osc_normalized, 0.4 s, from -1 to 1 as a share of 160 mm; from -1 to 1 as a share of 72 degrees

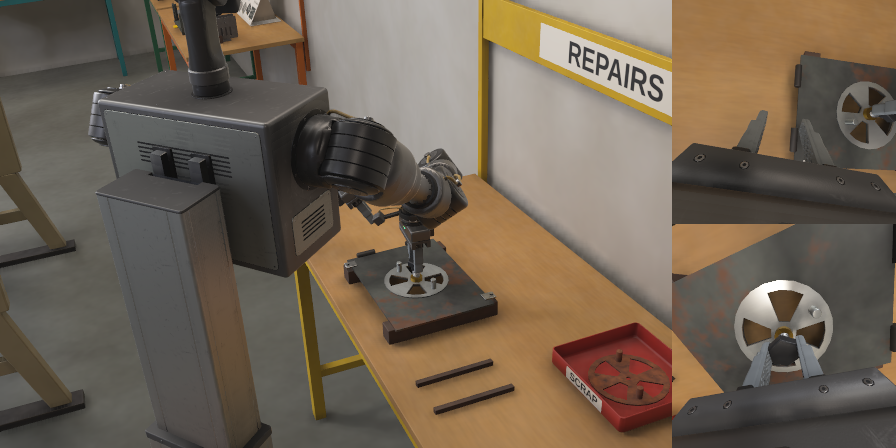R 571 -96 95, 0 0 -100, 74 67 0, 33. L 675 90 144, 35 -38 -86, -73 -68 0, 46. Base. Camera -863 -826 1095, 73 49 -48, 51 -85 -9

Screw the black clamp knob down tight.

[0.001, 0.005, 0.002, -0.001, -0.006, -0.004, 0.11, 0.000, 0.000, 0.000, 0.000, 0.000, 0.000, 0.17, 0.000, 0.000, 0.000]
